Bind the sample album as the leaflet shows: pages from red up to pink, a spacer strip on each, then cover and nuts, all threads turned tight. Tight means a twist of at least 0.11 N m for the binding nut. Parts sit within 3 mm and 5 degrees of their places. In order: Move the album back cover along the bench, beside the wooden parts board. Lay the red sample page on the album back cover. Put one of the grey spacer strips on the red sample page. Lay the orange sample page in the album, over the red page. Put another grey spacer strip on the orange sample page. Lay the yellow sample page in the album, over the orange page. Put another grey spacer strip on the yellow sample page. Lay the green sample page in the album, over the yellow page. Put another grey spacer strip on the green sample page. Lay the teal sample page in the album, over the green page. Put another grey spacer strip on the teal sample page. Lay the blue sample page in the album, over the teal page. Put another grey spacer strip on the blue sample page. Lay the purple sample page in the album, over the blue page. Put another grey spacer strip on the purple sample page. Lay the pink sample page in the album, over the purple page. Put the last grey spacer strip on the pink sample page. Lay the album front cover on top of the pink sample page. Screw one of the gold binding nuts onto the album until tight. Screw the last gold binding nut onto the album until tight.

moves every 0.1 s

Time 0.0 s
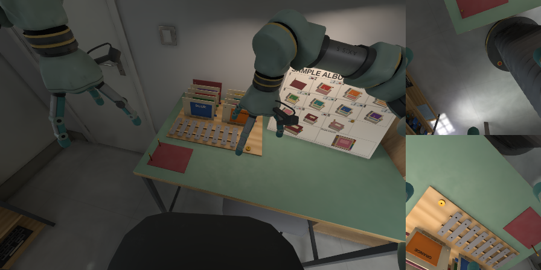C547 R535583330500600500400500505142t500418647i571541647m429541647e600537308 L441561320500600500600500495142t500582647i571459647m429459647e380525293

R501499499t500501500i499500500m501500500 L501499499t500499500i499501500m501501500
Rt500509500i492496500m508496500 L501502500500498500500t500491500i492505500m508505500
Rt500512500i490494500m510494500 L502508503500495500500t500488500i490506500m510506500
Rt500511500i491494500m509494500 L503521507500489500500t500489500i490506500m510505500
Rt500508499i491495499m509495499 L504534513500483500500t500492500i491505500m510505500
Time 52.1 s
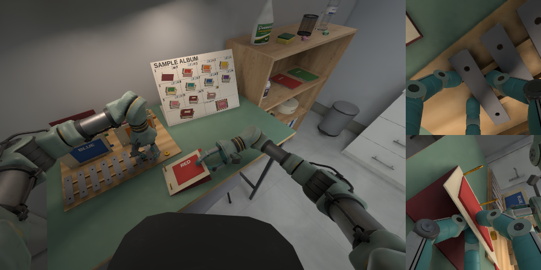C547 R494634334411522460455447572002t500491646i510506647m493502646e584611297 L442638349500600500412500453033t500525647i520487647m479487647e389585303

R501507499504500491500t501505498i490494494m507499497 Li495504499
R501505499503500493500t501503499i492495496m505499498 Lt500497499i498502499m502501499
R501502499502500496500t500501499i497498499m502500499 Lt500493498i496504498m506504498
Rt500499500i501500500m500500499 Lt500492497i494505497m508504497
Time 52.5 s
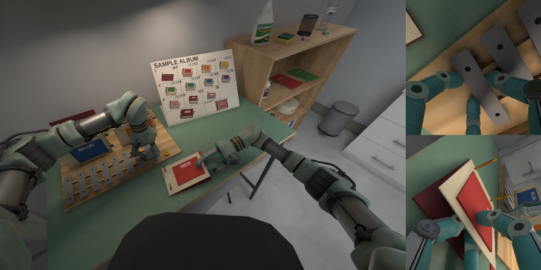C547 R494638334414533461449449570004t500491647i510506647m492502646e585609298 L442638349500600500412500453031t500525647i518488647m479488646e389585303

Rt500498500i502501500m499501500 Lm506504498
Rt500497500i503502500m498502500 Lm504504498
Rt500496500i503502500m497503500 Li494506497m502504499
Rt500495499i503502499m494505500
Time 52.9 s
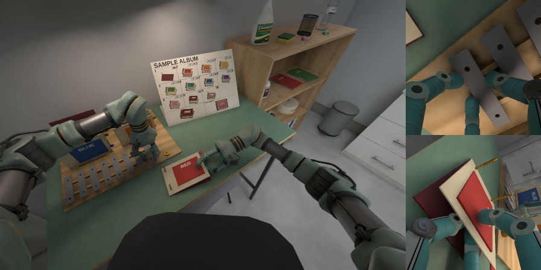C547 R494638334414533462449449569008t500488647i513507647m491503646e585609298 L442638349500600500412500453028t500524647i517488647m482488646e389585303

Ri501501499m495505500
Rt500498500m497504501
hold
hold
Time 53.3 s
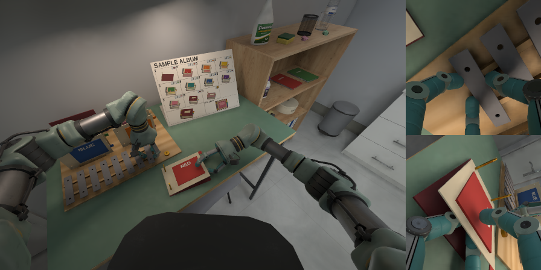C547 R494638334414533462449449569017t500484647i514508647m486507647e585609298 L442638349500600500412500453028t500524647i517489647m482488646e389585303

Li496507497m501505499
hold
R503499500
R506499501
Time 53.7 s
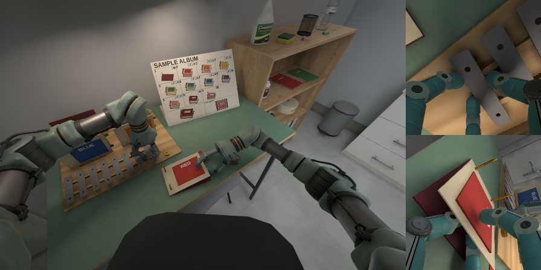C547 R494638334414533461449449569017t500484647i514508647m486508647e585609298 L442638349500600500412500453029t500525647i517489646m481489646e389585303

R512499504
R517498506 L500498499
R521498508 L500493499
R522497508t500497500i502501500m498502500 L500488499
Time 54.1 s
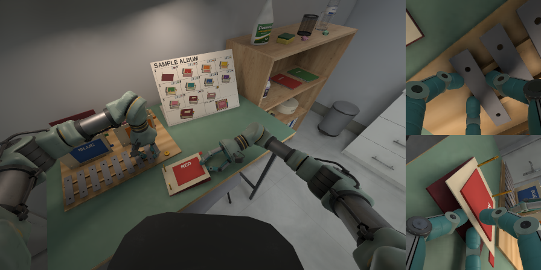C547 R498638336414533462449449569017t500484647i514508647m486508647e587607299 L442638349500600500412500453029t500525647i517489646m481489646e389585303

R523495509 L500484499
R524491509 L501484498500501500500
R525485510 L501486498500508500500
R525480509 L502489497500518500500
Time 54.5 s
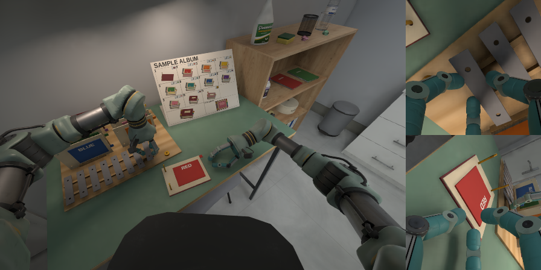C547 R507636339414533462449449569022t500481647i516509647m484510647e589604300 L442634349500600500411500454028t500525647i517489646m481489646e389582304

R521482508 L503488494500534500500
R514485505 L504485492500547500500
R507492501 L506480489500556500500
L507478487500559500500
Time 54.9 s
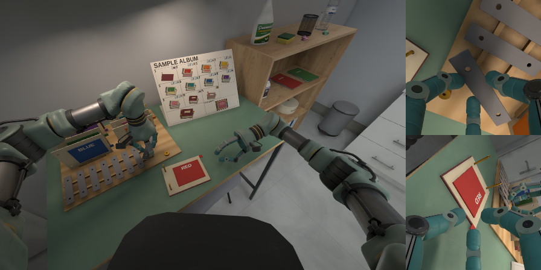C547 R513631342414533462449449569022t500481647i516509647m484510647e592600301 L443629347500600500400500495028t500525647i517489646m481489646e387575304

L508479485500560500500
L509483483500559500500
L510489481500559500500
L512493478500559500500
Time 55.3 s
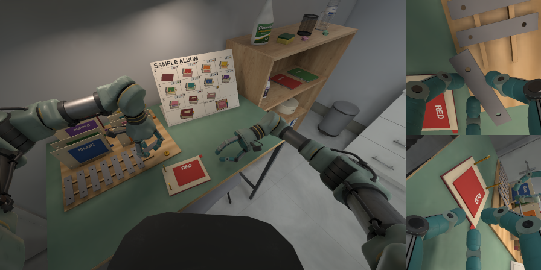C547 R514630343414533462449449569022t500481647i516509647m484510647e592600301 L447623341500600500427500569028t500525647i517489646m481489646e386567305

L513497477500559500500
R500498499 L513498476500559500500
L513498476500559500500
L513499475499559500500
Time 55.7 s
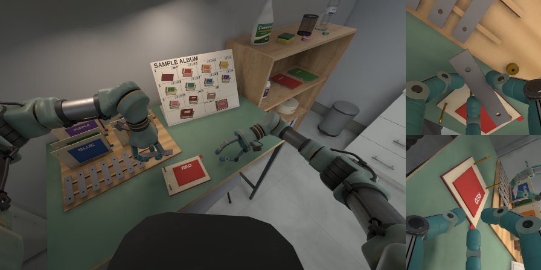C547 R514630343414533462449449569022t500481647i516509647m484510647e592600301 L451622333500600500491500600028t500525647i517489646m481489646e386563306

L513499475500559500500
L513500476500559500500
L512501478500560499500
L511502481499558500500
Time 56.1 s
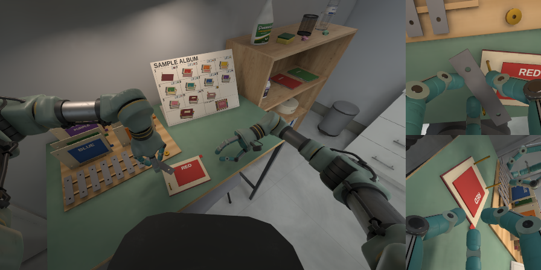C547 R514630343414533461449449569022t500481647i516509647m484510647e592600301 L456622326500600500559500580028t500525647i517489646m481489646e388559307

L508502485499548500500i497506498m500504499
L506501490500535500500
L503499494500519500500
L501499497
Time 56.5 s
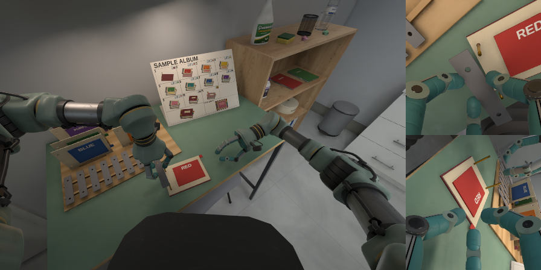C547 R513630343414533462449449569022t500481647i516509647m484510647e592600301 L458623322500600500590500543029t500525647i517489646m480489646e389557309

hold
hold
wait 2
L502500500501500499500
L503502501501501499500
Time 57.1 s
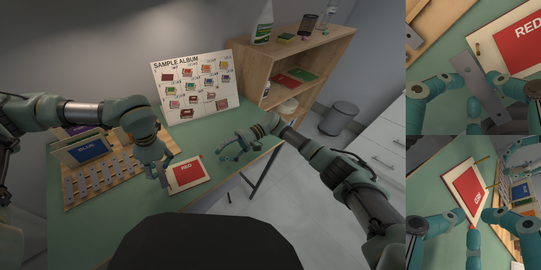C547 R513630343414533462449449569022t500481647i516509647m484510647e592600301 L458624322500600500591500542029t500525647i517489646m480489646e390557309

L506506502501502498500
L508509503
L508508504501502498500
L506506503
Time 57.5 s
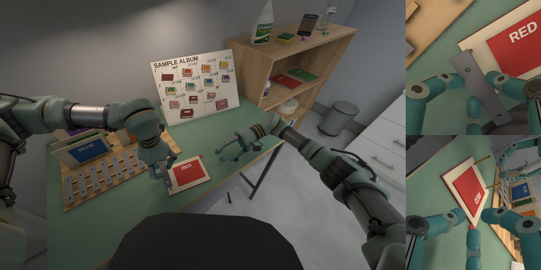C547 R514630343414533462449449569022t500481647i516509647m484510647e592600301 L461627323502600501592498540029t500525647i517489646m480489646e391559310

L503504501
L501504499
L500504499
L500503499
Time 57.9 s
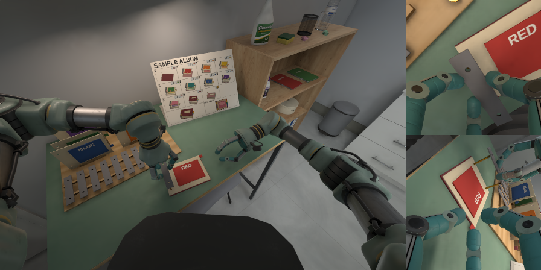C547 R513630343414533462449449569022t500481647i516509647m484510647e592600301 L461628324503600501592497540029t500525647i517489646m480489646e391560310

L500503499
L500502499
L500503499
L500502499
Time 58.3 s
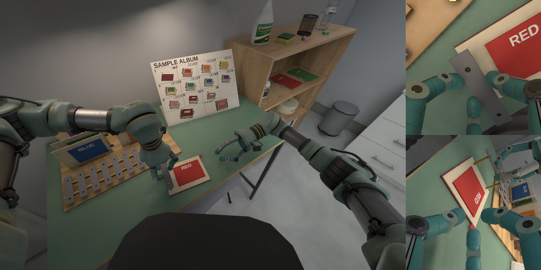C547 R514630343414533462449449569022t500481647i516509647m484510647e592600301 L461630324503600501592497540029t500525647i517489646m480489646e391561310

hold
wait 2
L500502499
L500505499
L500511499
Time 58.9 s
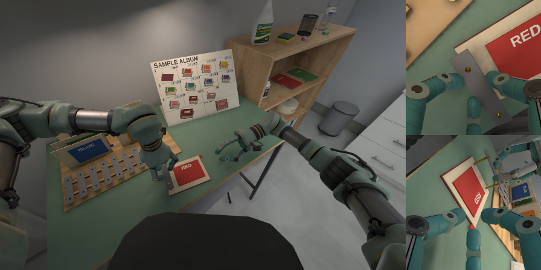C547 R514630343414533462449449569022t500481647i516509647m484510647e592600301 L461631324503600501592497540029t500525647i517489646m480489646e391562310

L500515499
L500518499
L500517499
L500514499
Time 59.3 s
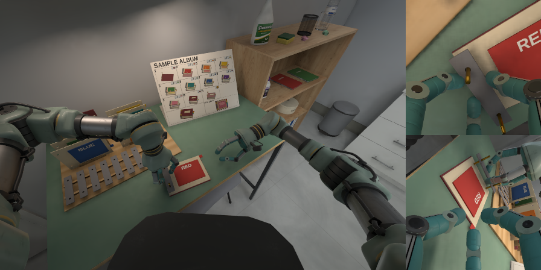C547 R514630343414533462449449569022t500481647i516509647m484510647e592600301 L461637324502600501592497540029t500525647i517489646m480489646e392566310

L501510499t500494498i498504499m501503499
Lt500498500i499501500m500501500
Lt500501500i501500500m499500500
L500500498t500503500i502499500m498499500
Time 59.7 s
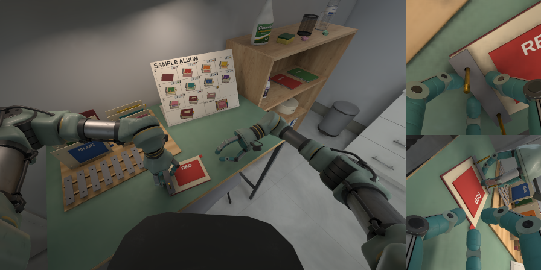C547 R513630343414533462449449569022t500481647i516509647m484510647e592600301 L461640324503600501592497540030t500525647i517488647m480489646e392568310

Lt500504500i503499500m497499500
Lt500505500i504499500m496498500
Lt500506500i508497500m495497500
Lt500506500i506498500
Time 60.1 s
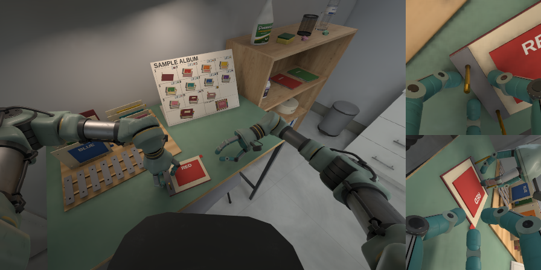C547 R514630343414533462449449569022t500481647i516509647m484510647e592600301 L461640324503600501592497540036t500528646i520487647m477487646e392568310

hold
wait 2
Lt500502501
L500498499
L500492499
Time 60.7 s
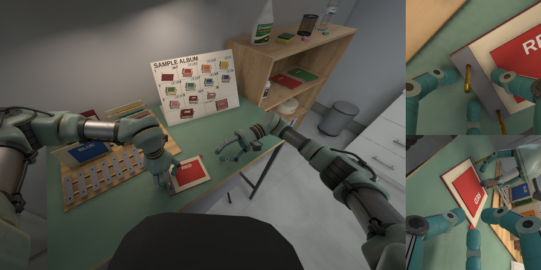C547 R514630343414533462449449569022t500481647i516509647m484510647e592600301 L461640324503600501592497540045t500532647i525485647m474485646e392568310

L500484500
L498470502500497500500t500499500
L496461505500493500500t500495500i496502500m503501501
L490455511500486500500t500487500i495503500m509505501
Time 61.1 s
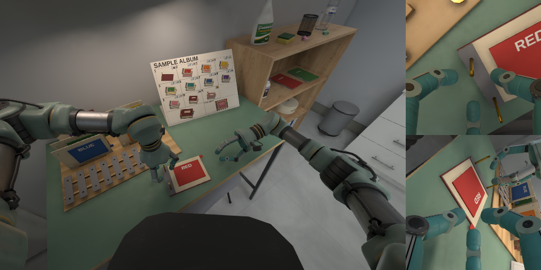C547 R513630343414533462449449569022t500481647i516509647m484510647e592600301 L460630325503600502590497544042t500530647i524486647m475485647e391563309

L485457518500478500500t500488500m509505500
L479463526500469500500t500494500i495503500m505503500
L475470532501462500500t500497500i495503500m503502500
L473474535501459500500t500497499i497502499m504502499
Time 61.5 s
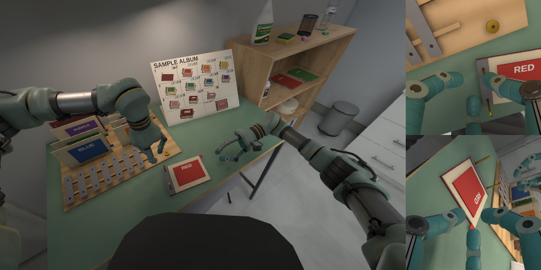C547 R514630343414533462449449569022t500481647i516509647m484510647e592600301 L453618335502600503567496574026t500521647i518489647m482490647e387556307

L473475536501457500500t500493498i494504497m507504497
L473475535501457500500t500499500i499501500m501501500
L473476535501457500500
L473477535502458500500
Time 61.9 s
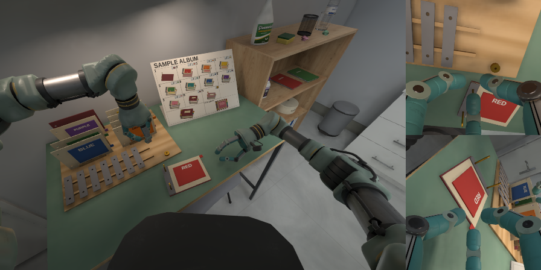C547 R514630343414533462449449569022t500481647i516509647m484510647e592600301 L444610346501600504527496596020t500518646i516491646m485491646e385553305

L473478536502458500500
L473482536502459500500
L473485535501459500500
L476491532501462500500
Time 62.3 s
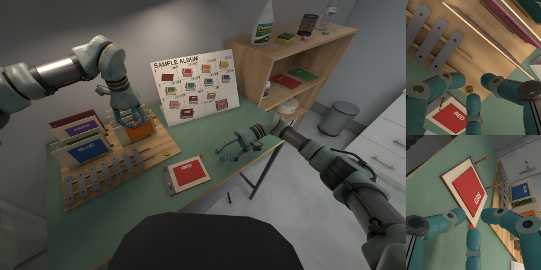C547 R514630343414533462449449569022t500481647i516509647m484510647e592600301 L434604359499600505476495597021t500519647i517490647m484491647e386551305

L479494528501467500500
L484497520501475501500
L489498513501483501500
L495498506
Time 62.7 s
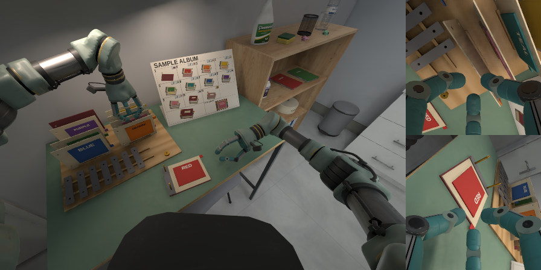C547 R514630343414533462449449569022t500481647i516509647m484510647e592600301 L428603367497600505445494583021t500519647i517490647m484491647e388550307

hold
hold
L500499499500500500500
hold
hold
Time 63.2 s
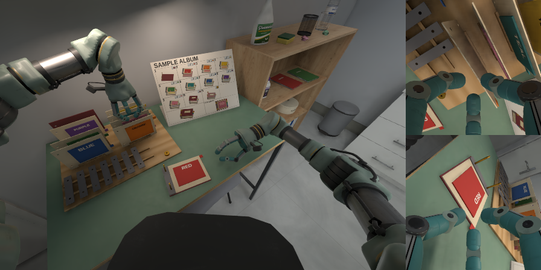C547 R514630343414533462449449569022t500481647i516509647m484510647e592600301 L427603368496600505443493582021t500519647i517490647m484491647e388550307

L501501498
L501504498
L500510499
L500515500
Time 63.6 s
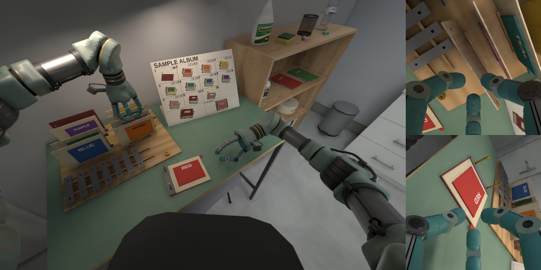C547 R514630343414533462449449569022t500481647i516509647m484510647e592600301 L427604368496600505443494582021t500519647i517490647m484491647e388551307

L500519500
L500519500
L500515500
L500510499t500495500i496502500m504502500
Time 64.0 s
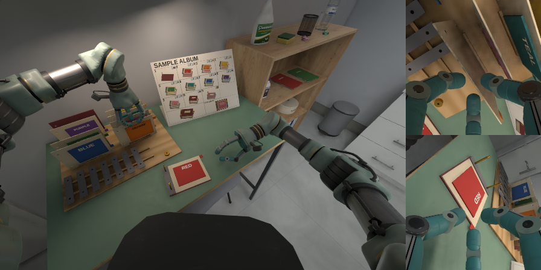C547 R514630343414533462449449569022t500481647i516509647m484510647e592600301 L427611368496600505443494582021t500519647i517490647m484491647e388555307

L500504499m505503500
Lt500494500i495503500
Lt500494500i495503500m505503500
Lt500495500i495503500m505503500
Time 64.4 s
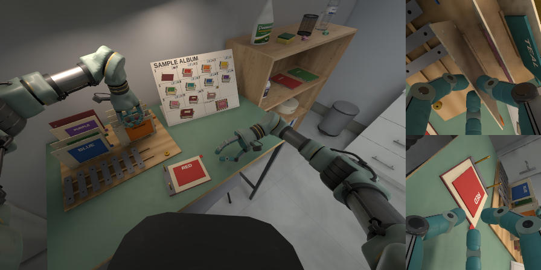C547 R514630343414533462449449569022t500481647i516509647m484510647e592600301 L427613369496600505443494582010t500512647i512493647m489494647e388556307

Lt500494500i495503500m505503500
Lt500499499i495503499m506503499
Lt500496498i496502498m505503497
Lt500490494i489507493m511508492
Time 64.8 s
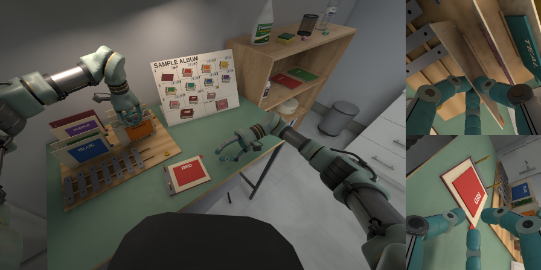C547 R514630343414533462449449569022t500481647i516509647m484510647e592600301 L427613369496600505443494582002t500510647i508495647m493495647e388556307

Lt500484491i484510488m517511487
Lt500482490i482511487m518512486
R499497498502500501500
R498495498505499503500 Li484511488
R495491498510498507500 Lt500484491i484512488m517513487
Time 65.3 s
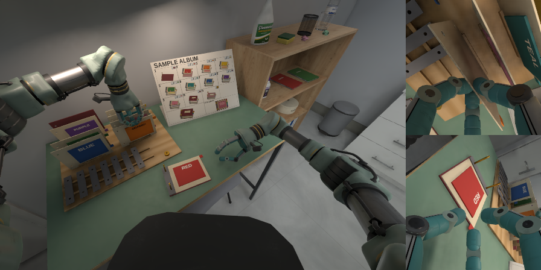C547 R513630342414533462450447568022t500481647i516509647m484510647e592600300 L427613369496600505443494582000t500508646i506495646m495495646e388556307

R493487498514497511500 Lm516513487
R490484497518496514500 L501495498
R488482497521496516500 L501491498
R487480497524495518500 L502482497501500500500
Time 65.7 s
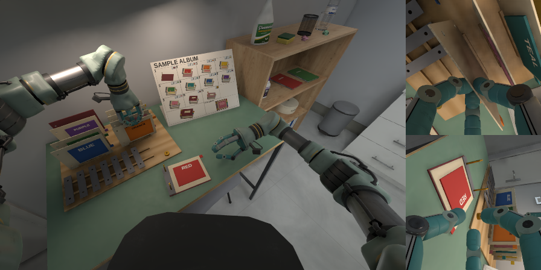C547 R510625342411527464456428554022t500481647i516509647m484510647e592602299 L427612368496600505443494582000t500508646i506496645m495496646e388556307

R487480497525495519500 L503473496502500501500
R487479497525495519500 L505459492505500503500
R487480497524495518500 L508449488507500505500
R487480498525495518500 L513442482508500506500
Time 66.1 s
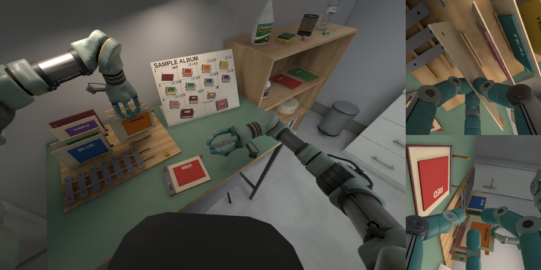C547 R505618342408517465473407527022t500481647i516509647m484510647e590605298 L428600367493599510443488581000t500508646i506496645m495496646e387549306

R487480498525495518500 L518442477508501506500i485513488m515514488
R487480498524495519500 L527453470504502503500
R487480498523495518500 L535467465498503500500
R489482498521495516500 L544487460490505496500
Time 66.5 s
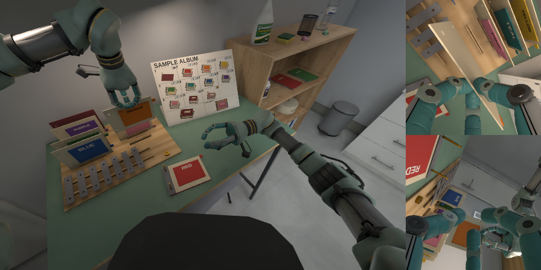C547 R500611342408506463494400497022t500481647i516509647m484510647e586606300 L436583358489598516445481581000t500508646i506496645m494496646e388538305

R490484498519496514500 L550501458485507492500
R493487498514497511500 L553513456481508490500
R495491498509498507500 L552518456479508488500i483511487m518511486
R497495498505499504500 L548519459479508489500
